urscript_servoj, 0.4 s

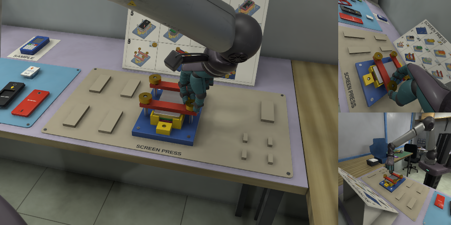R joints -14 36 -32 93 64 64 -110, 566 31 77, 0 0 -100, 44 90 0, 22, tips 15 28 124, 24 66 125, 6 64 124, -10 40 61, -21 40 55. Torso joints 614. Camera 105 -316 503, 58 53 -62, 68 -73 2
servoj([-0.2401, 0.6219, -0.5626, 1.6165, 1.1099, 1.1224, -1.9242])
rq_move(198)
set_thumb([0.015, 0.028, 0.124])
set_index([0.024, 0.066, 0.125])
set_middle([0.006, 0.064, 0.124])
set_ring([-0.010, 0.040, 0.061])
set_little([-0.021, 0.040, 0.055])
set_torso([0.614])

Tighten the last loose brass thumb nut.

servoj([-0.4009, 0.5231, -0.6564, 1.7993, 1.2180, 0.7818, -1.6105])
rq_move(239)
set_thumb([0.020, 0.062, 0.110])
set_index([0.022, 0.048, 0.119])
set_middle([0.005, 0.049, 0.118])
set_ring([-0.010, 0.041, 0.057])
set_little([-0.021, 0.041, 0.052])
